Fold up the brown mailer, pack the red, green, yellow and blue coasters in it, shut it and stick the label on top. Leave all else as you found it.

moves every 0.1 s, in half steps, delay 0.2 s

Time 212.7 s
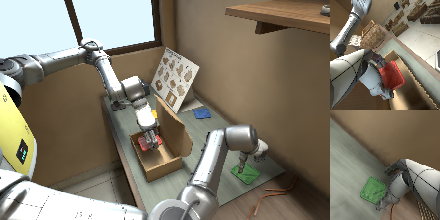C535 R573653371501600500583499556095t510496634i526607636m507607635r489543572e496599286 L476643397512599503458502591083t510501634i526402636m507401635r489453560e404573482

L500568500495500509500t499485501
L502566501494500510500t499485501
L500560500496500509500t499486501
L498550499497500507500t499486501
L498540499498500506500t499486501e512514490
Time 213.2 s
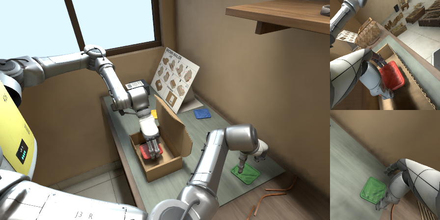C535 R573653371501600500583499556095t510496634i526607636m507607635r489543572e496599286 L476658397505600500458502591083t510501634i526402636m507401635r489453560e406580480

L498530499t499485501
L498518499t498485501
L496506500500500500500t498485501
Lt498485501
L498500499t498486500
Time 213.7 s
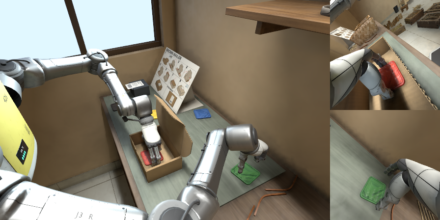C535 R573653371501600500583499556095t510496634i526607636m507607635r489543572e496599286 L476667397501600499458502591083t510501634i526402636m507401635r489453560e408585477

Lt498488500i499507500
Lt499495500i500503500m500502500
Lt500500501i500499500m500499500
Lt500501500
Li500499500m500499500
Lt500501500i500499500m500499500
Lt500502500i500498500m500497500
Lt499505500i500494500m500492500r500501502
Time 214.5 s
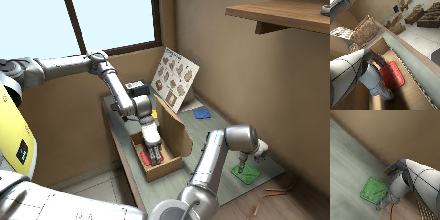C535 R573653371501600500583499556095t510496634i526607636m507607635r489543572e496599286 L476667397501600499458502591087t510503633i526400635m507400635r489453560e408585477

Lt499505500i500493500m500491500r500501505
Lr500501506
Lt500500501m499496500r500501506
Lm499500500r500502507
L498496499t500498500i499501500m500502500r500502505
L498482499t500494502i499504501m500505501r500501501
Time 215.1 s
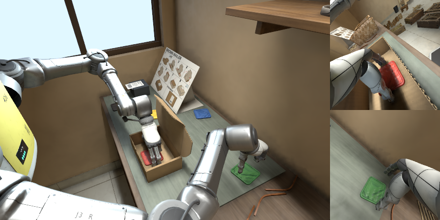C535 R573653371501600500583499556095t510496634i526607636m507607635r489543572e496599286 L476667397501600498458502591101t509508634i526393635m507390635r489455567e408585477

L498460499t500489502i499506501m500506501r500500497
L496430500503500493500t500488502m500506501
L492406503506500483500t499505499i500497500m500498500r500500502
L485406518508500484500t499507497i501495499r500500503
L476422536506500490500
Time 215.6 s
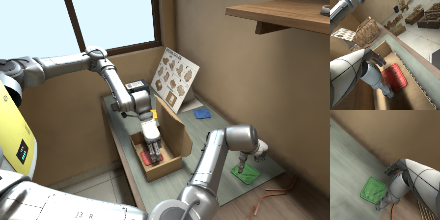C535 R573653371501600500583499556095t510496634i526607636m507607635r489543572e496599286 L476659397503600499458502591085t510498636i525398636m507396636r489456568e407580479

L466448560502502494500t500502499
L458470582
Re501498509 L452482597499504502500e425442529
L451488601499504504500
L457490606500506506500
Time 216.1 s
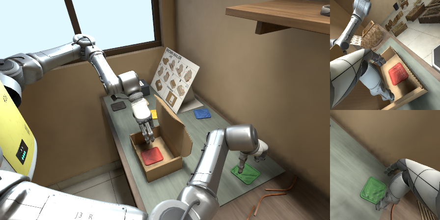C535 R573653371501600500583499556095t510496634i526607636m507607635r489543572e496599286 L470641409513599503459502591096t509505634i526393635m507393636r489456571e392567488

L465496609500508506500
L479498610500510506500
L489502613500512506500
L495502614500516506500
L502504612500518506500e509514499
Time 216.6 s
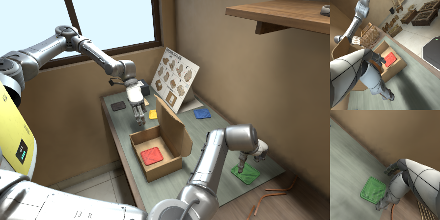C535 R573653371501600500583499556095t510496634i526607636m507607635r489543572e496599286 L460639437510599502465502594096t509505634i526393635m507393636r489456571e374558493

L516508605499520508500e539518493
L533512598499522508500
L551520584499524508500
L565530570501524509500
L568546547502518507500
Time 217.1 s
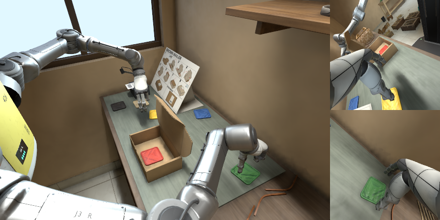C535 R573653371501600500583499556095t510496634i526607636m507607635r489543572e496599286 L463641466505600499481502598096t509505634i526393635m507393636r489456571e377563492

L561558530500512504500
L537544514
hold
L498502499504502500500
hold
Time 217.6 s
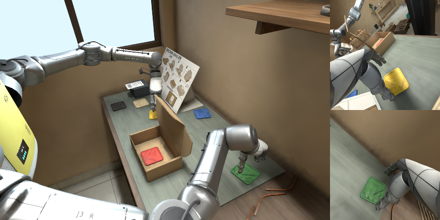C535 R573653371501600500583499556095t510496634i526607636m507607635r489543572e497599286 L478652479500600496495504600096t509505634i526393635m507393636r489456571e401576483

Rt500498500i500502500m500502500
R500516500500496500500t499496500i500504500m500504500
R499538502500494500500
R500546500500496500500
R498540499501496498500
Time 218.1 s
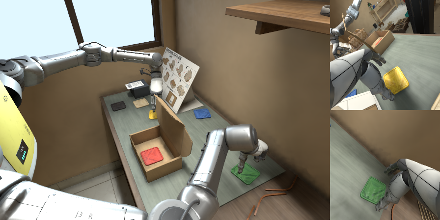C535 R573654371501600500582499557100t509493634i526609636m507609635r489543572e496599286 L478653479500600498496502600096t509505634i526393635m507393636r489456571e401576483

R496534499
R496528499
R498524499500500500500
R498524499
R496516499
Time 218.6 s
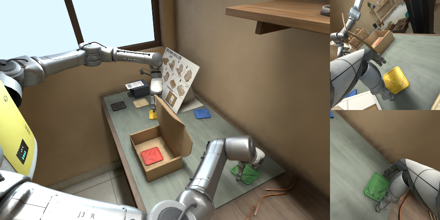C535 R573665371501600500581499559103t509492634i526611635m507611635r489543572e495604288 L478653479500600498496502600096t509505634i526393635m507393636r489456571e401576483

R497506497
hold
hold
Rt500502500m500498500
Rt501506500i500496500m500495500
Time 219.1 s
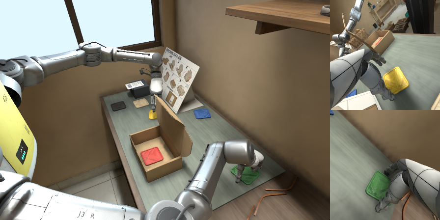C535 R573668372502600501581498559103t509492633i526611635m507611635r489543572e494606289 L478653479500600498496502600096t509505634i526393635m507393636r489456571e402576483

Rt501509500i500493500m500492500
Rt502512501i500490500m500488501
Rt501508501i500490500m500487501
Rt501507501i500496500m500494501
Rt500502501i500501500m500494501
Rm500495500
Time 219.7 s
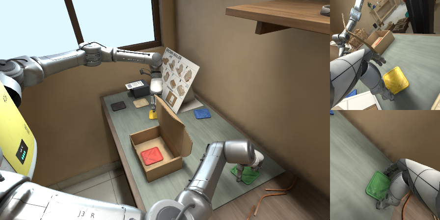C535 R573667372502600501581498559089t510498633i526600636m507605635r489543572e494606290 L478653479500600498496502600096t509505634i526393635m507393636r489456571e402576483

Rt500502500
Rt500500499m500495500
Rt500499500m500495500
Rm500494501
Rt500506501i500499500m500498501
Rt501510501i500497500m500497500r500500498
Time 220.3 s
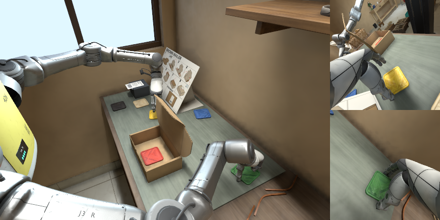C535 R573667372502600501581498559089t510497633i526601636m507602635r489543572e494606290 L478653479500600498496502600096t509505634i526393635m507393636r489456571e402576483

Rt501515501i499495500m500495500r500500497
Rt501515501m500493500r500500497
Rt501514501i499495501r500500497 L501498498
Rt500514501i500495501r500500497
Rt500514501r500500497
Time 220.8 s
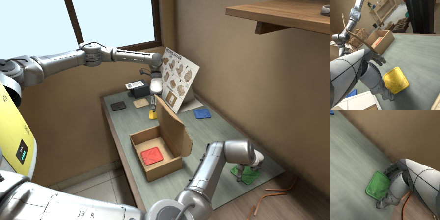C535 R573667372502600500581499559085t510499634i525600635m507601635r489543569e494606290 L478653479500600498496502600096t509505634i526393635m507393636r489456571e402576483

Rt500514500r500500497
Rt500514500r500501497
Rt500514501r500501497
Rt500514501i500494500m500493500r500501497
Rt500514501
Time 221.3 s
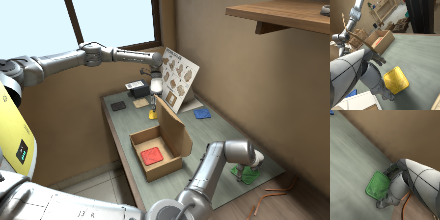C535 R573667372502600500581499559084t510500633i526600636m507601635r489544564e494606290 L478653479500600498496502600096t509505634i526393635m507393636r489456571e402576483

Rt500514501r500501498
R497498497t500514500
R497486497t500514501r500502499
R497450497t500514501
R493412495t500513501e516456485
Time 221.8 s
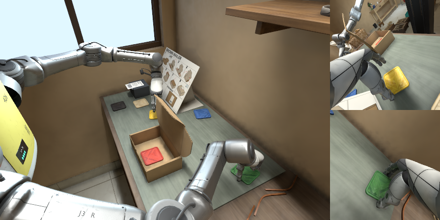C535 R573667372501600500581499559084t510501634i526600635m507600635r489545561e494606290 L478653479500600498496502600096t509505634i526393635m507393636r489456571e402576483

R482404487500498500500t500513501
R467416475500496500500t500513501
R450442457499492502500t500513501
R434460443499490502500t500514500
R421472433501488503500t500514500
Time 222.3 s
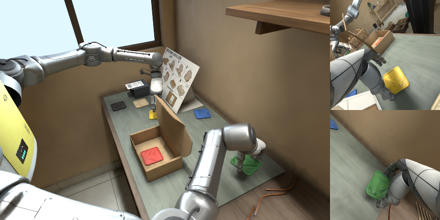C535 R568648368502600500580498561084t510500634i526600635m507600635r489547560e496597280 L478653479500600498496502600096t509505634i526393635m507393636r489456571e402576483

R415476431501486503500t500513500e477482403
R415482436499484502500t500513501e476476412
R416486444499480502500t500513501
R417488460499476502500t500513501
R420490474500470500500t500513501
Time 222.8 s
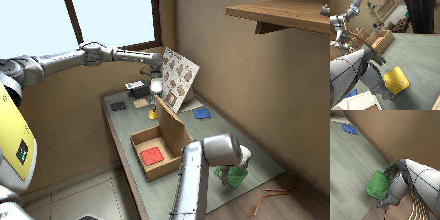C535 R548641352503600501572497570084t510500634i526600635m507600635r489547560e491593255 L478653479500600498496502600096t509505634i526393635m507393636r489456571e402576483

R422494485499464497500t500513501
R424498492499462497500t500513501
R425496495501462498500t500513501
R425496495501462498500t500513501
R423496494501462498500t500513501
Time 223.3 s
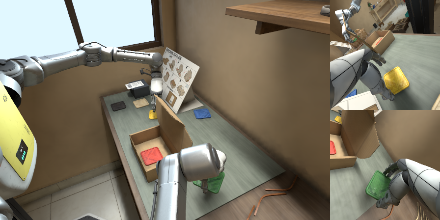C535 R528640347506600501548496588084t510500634i526600635m507600635r489547560e485588240 L478653479500600498496502600096t509505634i526393635m507393636r489456571e402576482

R424496497501462498500t500513500
R426498504499462497500t500513500
R429500513499462497500t500513500
R433500534501464498500t500513501
R436502555501468498500t500513501
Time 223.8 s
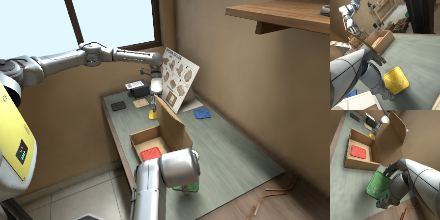C535 R509639347508600504515495599084t510501634i526600635m507600635r489547560e481584234 L478653479500600498496502600096t509505634i526393635m507393636r489456571e402576482

R441504576499470497500t500513501
R445506588499472497500t500513501
R446506595499472497500t500513501e543528600
R446506597499474497500t500513501
R446504597499474497500t500513501
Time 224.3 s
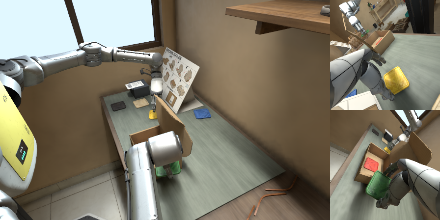C535 R493641365510599505487496599084t510500634i526600635m507600635r489547560e488589247 L478653479500600498496502600096t509505634i526393635m507393636r489456571e402576482

R446506595499474497500t500513501
R446506595499474497500t500513501
R448506591499474497500t500513500
R463502563501482498500t500513500
R483498523t500513500
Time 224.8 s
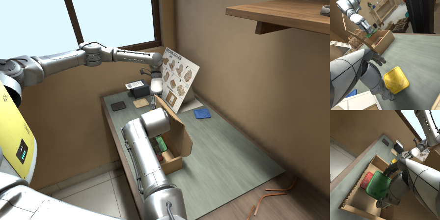C535 R480643391510599505463499593084t510500634i526600635m507600635r489547560e497595275 L478653479500600498496502600096t509505634i526393635m507393636r489456571e402576482

Rt500513501i499493501
Rt500513501
Rt500513501
Rt500513501
Rt500514501i499494500
